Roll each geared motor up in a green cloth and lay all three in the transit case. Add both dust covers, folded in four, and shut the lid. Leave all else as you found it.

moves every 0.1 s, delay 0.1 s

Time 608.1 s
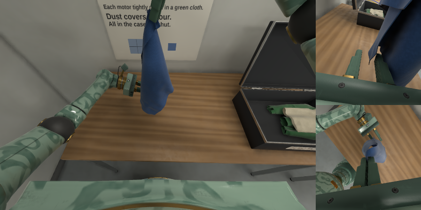C554 R498532340470595513545502589002e570518307 L492611355596527495495500400027e421588288 E500554

hold
hold
hold
hold
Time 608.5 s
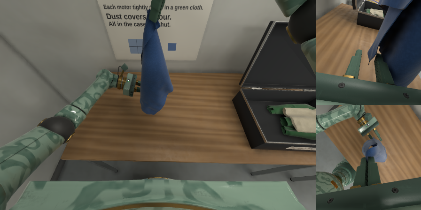C554 R498531340470595513545502589002e570518307 L492611355596527495495500400027e421588288 E500554

hold
hold
L500499499500500500494
hold
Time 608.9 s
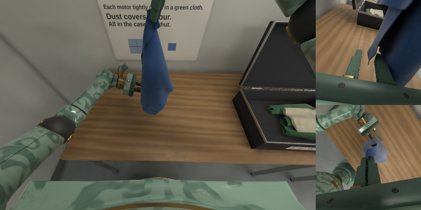C554 R498531340470595513545502589002e570518307 L492611355596527495495500400027e421588288 E500554

L500500500
hold
L501499500500500500493
hold
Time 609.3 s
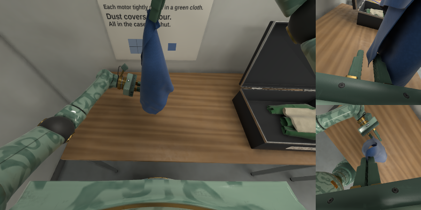C554 R498531340470595513545502589002e570518307 L492611355596527495495500400021e421588288 E500554

L500499499
hold
L500500499500500500494
hold
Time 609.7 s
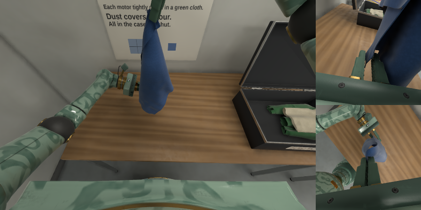C554 R498531340470595513545502590002e570518307 L493611355596527495495500400014e421588288 E500554

hold
hold
L500499500500500500497
hold
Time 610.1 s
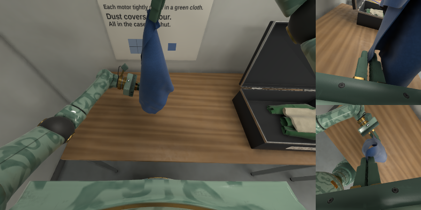C554 R498531340470595513545502589002e570518307 L493611355596527495495500400002e421588288 E500554

hold
L500500499
L500500499501500500497
hold
L500499500500500500500
hold
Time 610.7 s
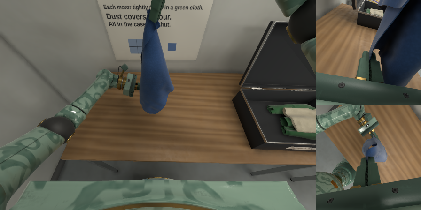C554 R498531340470595513545502590002e570518307 L493611355596527495495500400002e421588288 E500554

hold
hold
hold
hold
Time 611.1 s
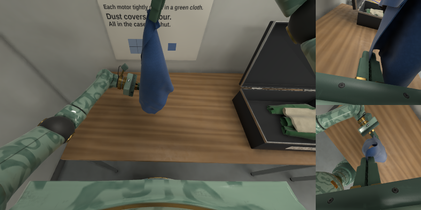C554 R498531340470595513545502589002e570518307 L493611355596527495495500400002e421588288 E500554

hold
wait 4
R503501499497507501500 L492496498500500503500
R506504500495514503500 L484493497500499506500
R507504500494517503500 L481492497500499507500
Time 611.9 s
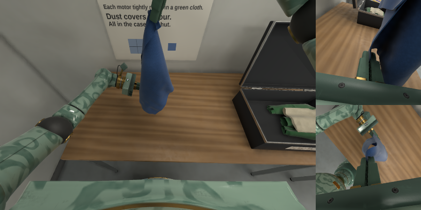C554 R498532340470595512551505586002e570518307 L490610355595530495495500400002e419588287 E500554

R507504499493517503500 L482492496500499506500
R507504499493517503500 L482491497500500506500
R507505500494517503500 L482492497500500506500e480490498
R507505500494517503500 L481491497501499507500e480489498
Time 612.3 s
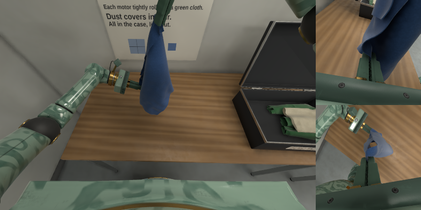C554 R501534340468594511570515570002e575517306 L482606353592539497497500400002e411586286 E500554

R507504500493517504500 L481491497500499507500e482490497
R507504500493517504500 L481491497500499506500
R507505500493517503500 L482492497500499506500
R507504500494517503500 L481491497500499507500
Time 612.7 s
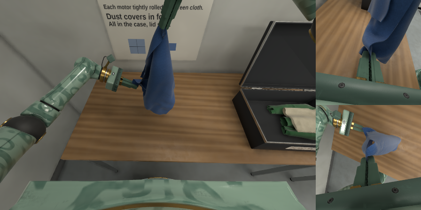C554 R504537340466594510584525548002e579518305 L474603352588548499499500400002e403582285 E500554

R507504499494516503500 L482491496500500507500
R509507499493517503500 L485488496500500508500
R511509499492517503500 L488486496500500509500
R512510499492517503500 L489484495500500510500
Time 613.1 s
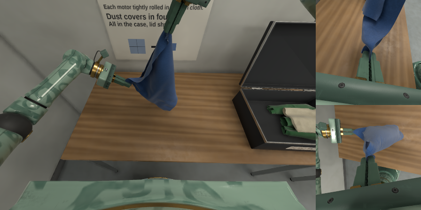C554 R508539340465593510592532522002e584518304 L467599351582558500500500400002e397577284 E500554

R512510499492517503500 L490484494500500510500
R512510499492517503500 L489484495500500510500
R512510498491517503500 L489484495500501510500
R512510499491517503500 L489483495500501510500
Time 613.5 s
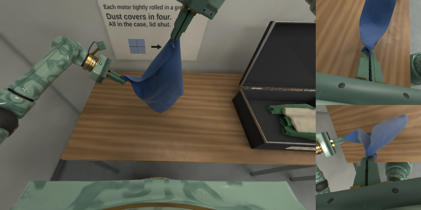C554 R513544340463593508593538494002e590520302 L463592349572569500500500400002e392570285 E500554

R512510499492517503500 L489484495500500510500
R512510499492517503500 L489484495500500510500
R511509498492517503500 L489484494500500510500
R512510499492517503500 L489483494500500510500
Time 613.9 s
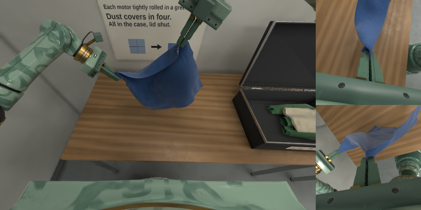C554 R518548340460592506586539467002e596522299 L458586347561579500500500400002e389563286 E500554

R512510499492517502500 L490484495499501510500
R509510499491517502500 L493486496500501510500
R507509499491517502500 L496488496501500509500
R506509499491517503500 L497490496501500509500
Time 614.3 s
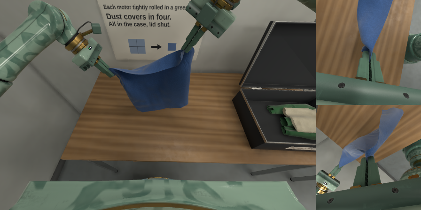C554 R522553339459591505572536441002e601523297 L454579345549587500499501400002e388555288 E500554

R506508499492517503500 L497490497500500509500
R506509499492517502500 L498489497501500508500
R506508499491517502500 L498489496501500508500
R505508498491517503500 L497490496501500509500
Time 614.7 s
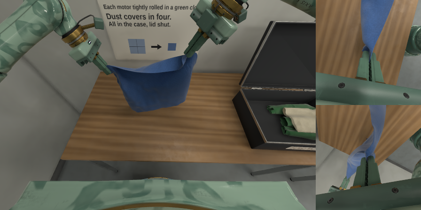C554 R524557339457590505553530421002e604525295 L453575344538593502499502400002e388549290 E500554

R505508498491517502500 L497490496501500509500
R506508499491517502500 L498489496501500509500
R506508499491517502500 L498489497501500509500
R506509499491517503500 L497489497501500508500
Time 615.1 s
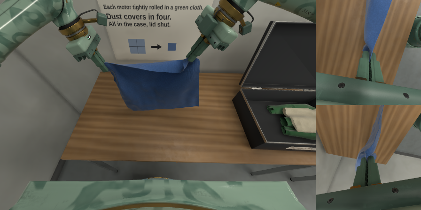C554 R527561339455589504530520407002e607525293 L452571342525597503499504400002e390543292 E500554

R506509499492517503500e508500494 L497489496501500508500
R506509499492517502500e507498494 L497489496501499509500
R506507499492516502500 L497489497500499508500
R503504499495509501500 L499492498500500505500
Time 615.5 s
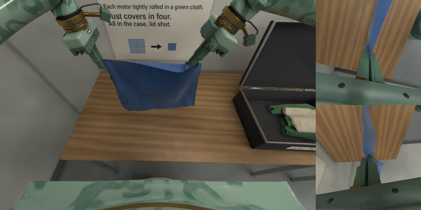C554 R529564339453588505505508400002e611526290 L451566341513599505500505400002e391537293 E500554

R501502499498503501500 L500498499
hold
hold
hold
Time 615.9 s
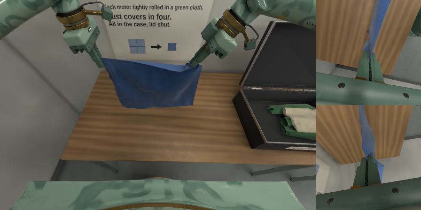C554 R530565338452587505500505400002e612526290 L450566341510599504499505400002e392534294 E500554

hold
R500500499 L500499499
hold
hold
